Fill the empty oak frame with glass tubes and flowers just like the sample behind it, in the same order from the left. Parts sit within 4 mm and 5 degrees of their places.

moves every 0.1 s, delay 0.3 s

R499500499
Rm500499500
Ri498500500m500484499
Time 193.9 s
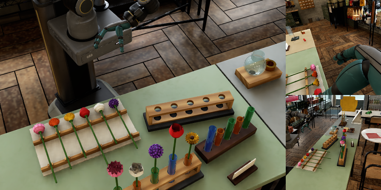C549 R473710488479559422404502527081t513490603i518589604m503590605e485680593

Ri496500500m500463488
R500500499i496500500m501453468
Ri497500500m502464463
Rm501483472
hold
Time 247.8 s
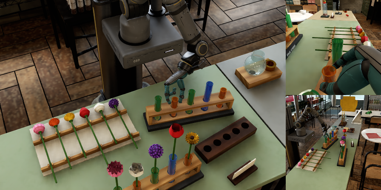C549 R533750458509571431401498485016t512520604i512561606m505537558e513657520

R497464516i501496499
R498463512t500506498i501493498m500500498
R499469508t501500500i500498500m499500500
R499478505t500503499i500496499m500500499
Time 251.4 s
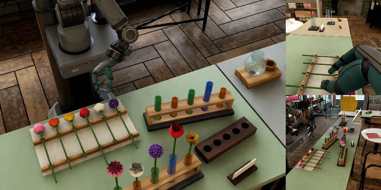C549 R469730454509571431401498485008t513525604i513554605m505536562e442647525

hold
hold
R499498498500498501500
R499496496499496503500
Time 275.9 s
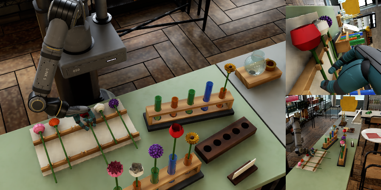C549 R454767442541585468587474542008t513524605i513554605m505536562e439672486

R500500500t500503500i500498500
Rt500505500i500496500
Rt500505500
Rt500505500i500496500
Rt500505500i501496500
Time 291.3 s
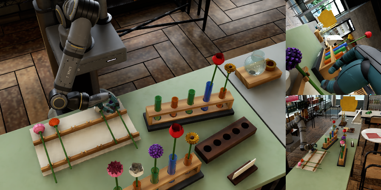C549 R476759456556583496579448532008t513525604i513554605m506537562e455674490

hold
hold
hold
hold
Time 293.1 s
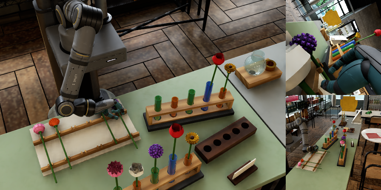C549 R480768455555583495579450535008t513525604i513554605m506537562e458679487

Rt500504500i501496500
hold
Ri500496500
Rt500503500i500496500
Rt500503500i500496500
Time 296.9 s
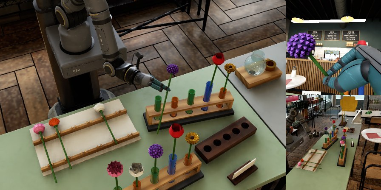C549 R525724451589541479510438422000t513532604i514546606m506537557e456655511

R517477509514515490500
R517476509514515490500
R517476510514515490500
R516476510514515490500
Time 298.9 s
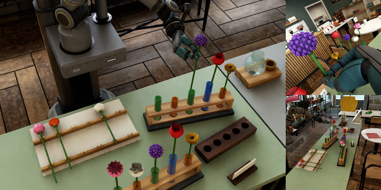C549 R547698462577528443441500420000t513531604i514546606m506537557e458651527

R499499499
hold
hold
R500501499500500499500
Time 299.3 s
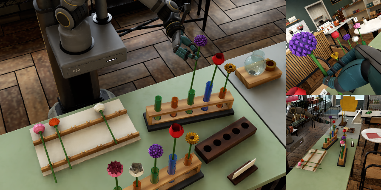C549 R547698462577528443441500420000t513531604i514546606m506537557e458651527

R501503499
R502505500499500499500
R502505500499500499500
R501504500
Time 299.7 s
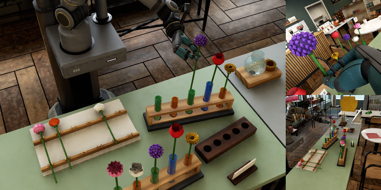C549 R547698462578527443441501420000t513532604i514546606m506537557e459651527

R500504499
R499504499
R499504499
hold
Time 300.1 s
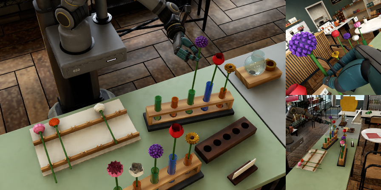C549 R548700462578526443441501420000t513532604i514546606m506537557e460652526

hold
hold
R499508500499500500500
R500518500
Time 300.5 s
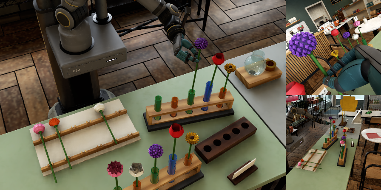C549 R548701462578526443441501420000t513532604i514546606m506537557e461652526

R501528501
R501533500499500501500
R500535500e519512496
R499536500
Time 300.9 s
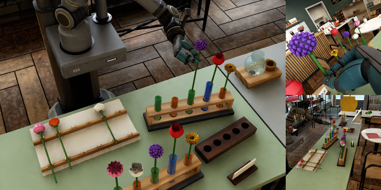C549 R548704463578526443441500420000t513532604i514546606m506537557e462653525

R499536500
R499535499
R500530499
R499525499
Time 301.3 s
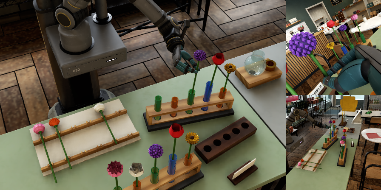C549 R548718463578526442441498420000t513532604i514546606m506537557e470658523

R499516499
R499510499
R499505499
R499504500
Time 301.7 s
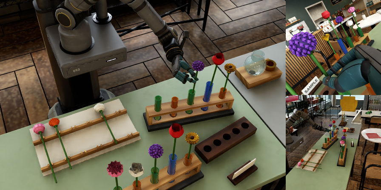C549 R548728463578526442441498420000t513532604i514546606m506537557e475663521

hold
R499502500
hold
hold
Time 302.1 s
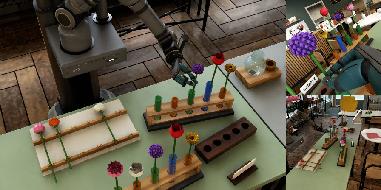C549 R548730463577526442441498420000t513532604i514546606m506537557e475664521

hold
Rt500502500i500498499
Rt499500500i500499500
Rt500499500i500501500
Rt500498500i500502500
Rt500498500i500503500
Rt500497500i500503500
Rt499495500i499507500m500500502
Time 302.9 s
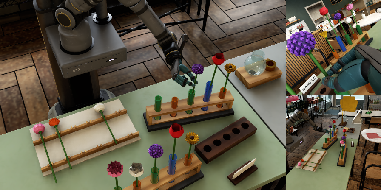C549 R548731463578526442441498420000t514530604i514547606m506537557e475664521

Rt499496500m500500503
Ri499504500m500500502
Rm500500502
hold
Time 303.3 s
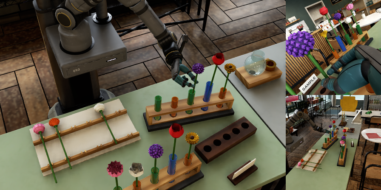C549 R548731463577526442441498420005t514526604i514552606m506537558e476664521

Rm500500502
R495498502
R487496508
R479493511499499501500
R475490509497498502500
R474488501494495505500
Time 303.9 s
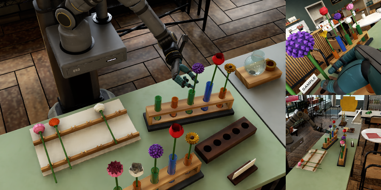C549 R548731463577526442441498420008t513525604i513554606m506537562e475664521

R474486492491492509500
R474486486488490512500
R474486484487490513500
R474486484486489513500
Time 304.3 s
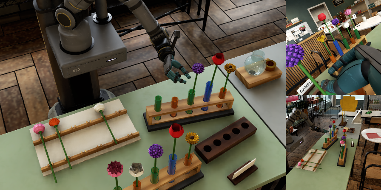C549 R540728466578526444443494418008t513525604i513554606m506537562e470659523

R474486483486489514500
R474487483486489514500
R474487483486489514500
R474487484487488513500
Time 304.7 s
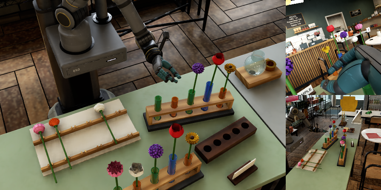C549 R531723462581530449456473414008t513525604i513554606m506537562e463654523

R473488484487488513500
R472489485487489513500
R472490485486489513500
R472490486486489513500
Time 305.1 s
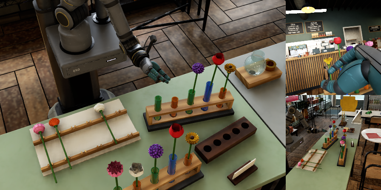C549 R522719456582536455475452416008t513525604i513554606m506537562e456650523

R471492486486488514500
R471494488486488514500
R470498490486488514500
R471503493487489513500
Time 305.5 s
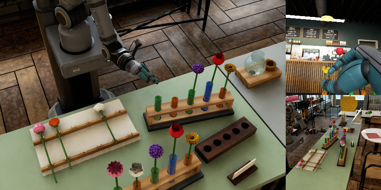C549 R512715451581543460496436423008t513525604i513554606m506537562e449648523

R472509496487489513500
R474514500487489513500
R476518502487488513500
R477521503487488513500
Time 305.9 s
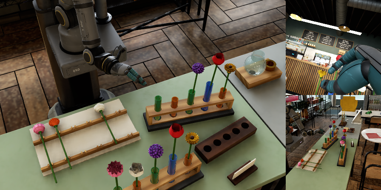C549 R502714448578550463518425436008t513525604i513554606m506537562e444648522

R478522502487488514500
R479522503487489514500
R479523503486489514500
R480523504486489513500
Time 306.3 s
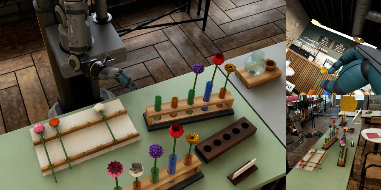C549 R492720448575557465539421453008t513525604i513554606m506537562e445649516

R480524504487488513500
R481524504487488514500
R481525504487488514500e507512484
R482524504486489514500
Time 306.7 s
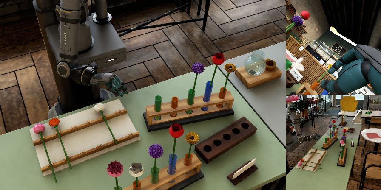C549 R484730450568564465560423476008t513525604i513554606m506537562e446654508

R482525504487489513500
R482525504486489513500
R481525504487489514500
R482525504486489514500
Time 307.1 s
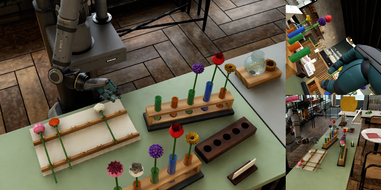C549 R478738451563569463572431495008t513525604i513554606m506537562e448657504

R482525504487489514500
R482525504487488514500
R482525505487488514500
R484523505488490513500
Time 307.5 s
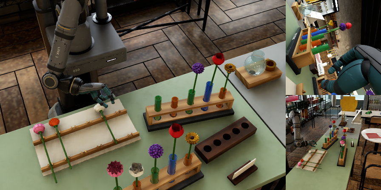C549 R471747453556572459582445516008t513525604i513554606m506537562e449661499

R487519504489492510500
R490514502492494508500
R493509501495496505500
R496505501498498503500
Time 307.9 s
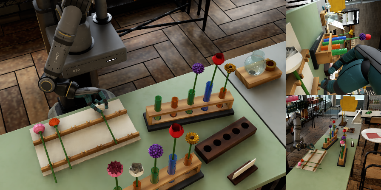C549 R465756454550574455586464536008t513525604i513554606m506537562e450665495

R499502500
hold
hold
hold
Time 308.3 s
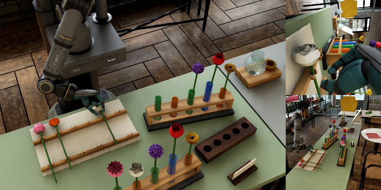C549 R462760455547574452586474544008t513525604i513554606m506537562e451667494

hold
hold
R500500500
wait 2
R504506497
R508511493e507511493
R511516490
R512517489
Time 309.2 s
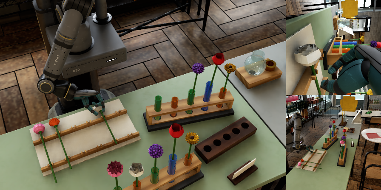C549 R462761455547574452586474543008t513525604i513554606m506537562e451667493

R510515491
R506511493
R503506496
R501502498
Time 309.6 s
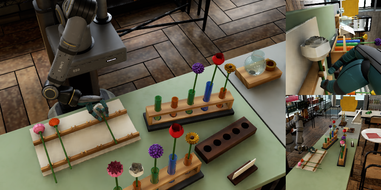C549 R466766452547574452586474544008t513525604i513554606m506537562e453671491

hold
Rt499503500i500496500
Rt500505500i501493500
Rt500505500
Rt500505500i501493500
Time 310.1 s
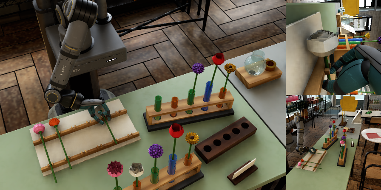C549 R467768450547574452586474543008t513525604i513554606m506537562e454673489

Rt500504500i501493499
Rt500505500
Rt500502499
Rt500505498i500494498m500500499
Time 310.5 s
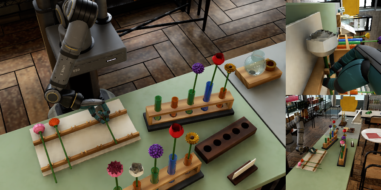C549 R467768450547574452586474543000t513530605i514548606m506537562e454673489

Rm500500497
Rt501507498i501493498
Rm500500497
hold
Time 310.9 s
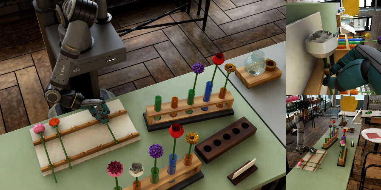C549 R467768450547574452586474543000t513531605i514545606m506537561e454673489

hold
R500489500
R501479500t501506498m500500499
R504472499502503497500
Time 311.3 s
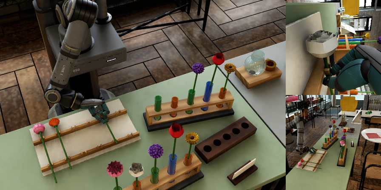C549 R467768450547574452586474543000t513531605i514544606m506537558e454673489

R509474498504506494500
R513478497506511490500
R517482497507513488500
R518485497508515486500
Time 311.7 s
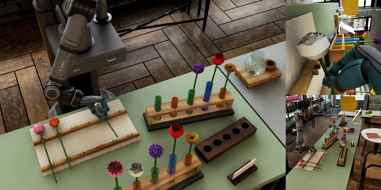C549 R467763450547574452586473543000t513531605i514544606m506537557e453669493

R519487496509515486500
R519487496509516486500
R519487496509516486500
R519486497508516486500
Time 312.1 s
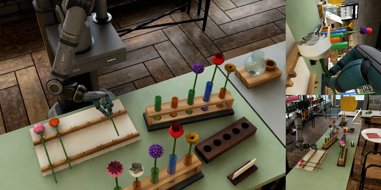C549 R473756449549572451587459527000t513531604i514544606m506537557e452665496

R518487497508515486500
R519486497508515486500
R519487497508515486500
R519487497508516486500
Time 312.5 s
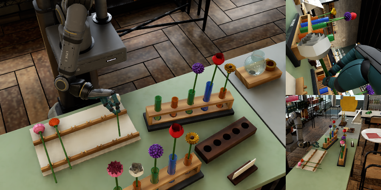C549 R480751448552569449581442504000t513531604i514544606m506537557e451663498

R519487497508516486500
R520486497509515486500i500496498m500500499
R520486498508515486500
R520486498508515486500
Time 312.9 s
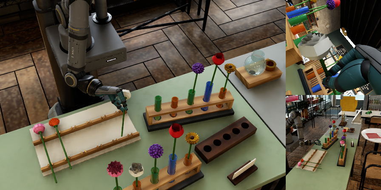C549 R487746447553565445569429484000t513531604i514543606m506537557e452660501

R520486497508516486500
R521485497509516486500
R521485497509516487500
R521485498508515487500
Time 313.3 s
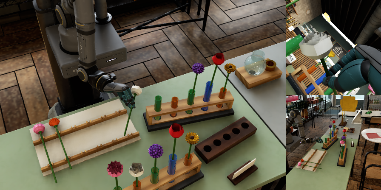C549 R494741446553561442551422464000t513531604i514544605m506537556e453658504

R520485498508515486500
R521486498508515486500
R521485499509516486500
R521485501509516486500
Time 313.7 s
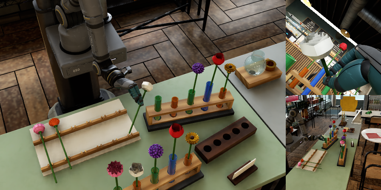C549 R502736445552559438529420448000t513531604i514544605m506537556e454656509

R520484502508516486500
R519484504508516487500
R519485506509516487500
R517485507509515486500
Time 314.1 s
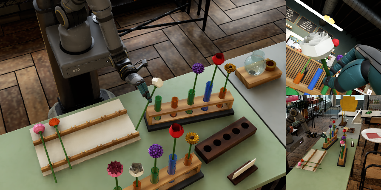C549 R510730444550557434503423436000t513531604i514544605m506537556e456655513

R516486507508515486500
R513487507508516486500
R512489507509516487500
R511489507509516486500
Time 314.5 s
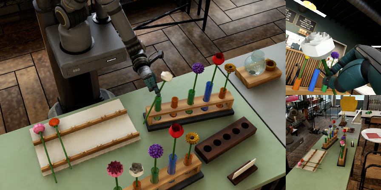C549 R517724446546555430475433430000t513531604i514544605m506537556e459654517

R511489507509515486500
R511490508508515486500
R511490508508515487500
R510490508508516487500
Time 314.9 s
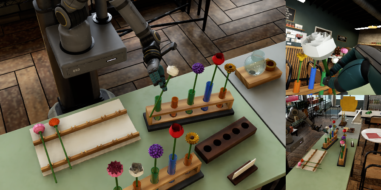C549 R521721449542555428454445431000t513531604i514544605m506537556e460654518

R510489508509516486500
R510490509509515486500
R510489510509515486500
R509490510509515487500
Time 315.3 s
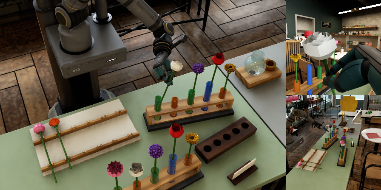C549 R525717452537556426433461437000t513531604i514544605m506537556e463656518

R509491509508515487500
R508493508507513488500
R507497507505510491500
R505503505503506494500
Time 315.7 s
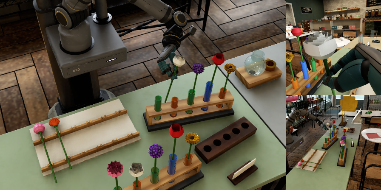C549 R529713456532559426415483450000t513531604i514544605m506537556e467658517

R503509503
R501509501501501499500
hold
hold
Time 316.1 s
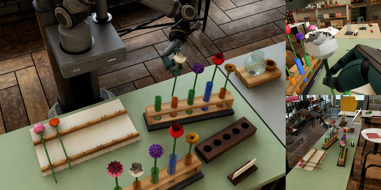C549 R532712458530560425409495459000t513531604i514544605m506537556e469660517

hold
hold
hold
R498499499
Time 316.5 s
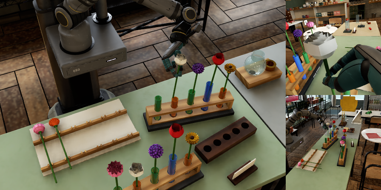C549 R532715459530560426408496460000t513531604i514544605m506537556e470661516

hold
hold
hold
R500501498501500499500
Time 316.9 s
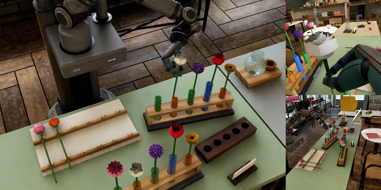C549 R532715459530560426408496460000t513531604i514544605m506537556e470661516

R501503498502500498500
R502504497503500498500
R502504497504500498500
R501504498503500498500
R500504499
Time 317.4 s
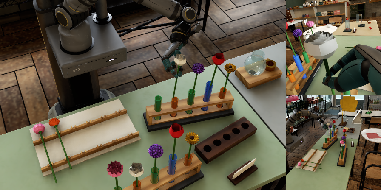C549 R532715458530560426408497460000t513531604i514544605m506537556e470661516

R500505500
R500504499
hold
R499501499
